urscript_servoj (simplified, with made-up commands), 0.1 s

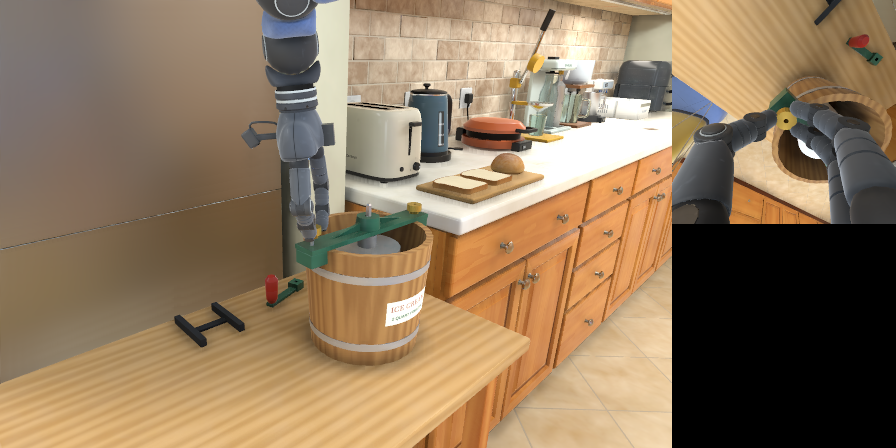R joints -12 139 0 109 -64 38 -165, 588 -618 256, -9 -6 -99, 28 -96 3, 15, tips 0 -20 176, 15 17 177, -15 20 178. Torso joints 492. Base. Camera 290 38 513, 34 -88 -34, -93 -37 2
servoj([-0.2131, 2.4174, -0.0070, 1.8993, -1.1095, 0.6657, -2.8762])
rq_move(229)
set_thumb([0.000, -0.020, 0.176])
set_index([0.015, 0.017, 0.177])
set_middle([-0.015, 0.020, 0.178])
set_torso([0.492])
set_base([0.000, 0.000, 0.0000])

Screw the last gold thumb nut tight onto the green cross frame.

servoj([-0.2169, 2.4131, -0.0068, 1.9024, -1.1057, 0.6584, -2.8713])
rq_move(254)
set_thumb([0.000, -0.013, 0.174])
set_index([0.015, 0.012, 0.176])
set_middle([-0.015, 0.013, 0.176])
